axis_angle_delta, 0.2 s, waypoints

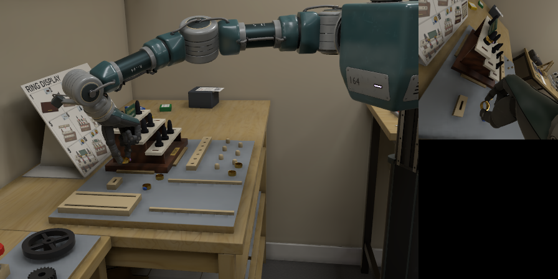R 603 -277 100, -10 10 -99, -73 -69 0, 8, tips 15 30 124, 15 62 125, 6 44 69, -10 40 61, -21 40 55. Base. Camera 782 802 478, -34 -89 -30, -93 37 -4

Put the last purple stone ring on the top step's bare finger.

position: -1.5 -4.1 4.1; rotation: 0.02 0.01 -1.00 4.9; gripper: 0.0; thumb: 0.0 0.6 -0.1; index: 0.1 -0.5 -0.1; middle: 0.0 0.0 -0.2; ring: 0.0 0.1 -0.1; little: 0.0 0.0 -0.1
base: 0.0 0.0 0.0
